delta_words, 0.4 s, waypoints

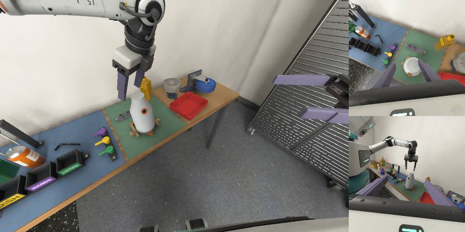R 285 163 237, -98 7 19, 19 0 98, 128. L -163 238 369, -41 89 17, 38 0 92, 80. Camera 480, 0 71 70, 100 0 0

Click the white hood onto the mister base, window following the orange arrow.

R left 1 tipaway 0 L left 29 up 10 near 52 tipaway 0
